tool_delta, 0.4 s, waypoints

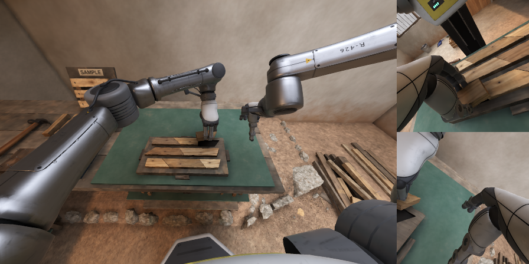R 201 385 406, 0 100 0, 3 0 100, 104, tips 9 -10 133, 26 112 135, 7 112 135, -11 43 71. L 34 437 420, 0 100 0, -16 0 99, 34, tips 14 -25 134, 25 -75 135, 7 -75 135, -11 -47 60. Base. Head -9 45. Camera 525, 0 71 70, 100 0 0

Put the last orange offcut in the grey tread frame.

R502500500500500501500t500500500i500500500m500500500r500501499 L485486513514499522486t501465487i498517495m499519493r500500500 B500500500
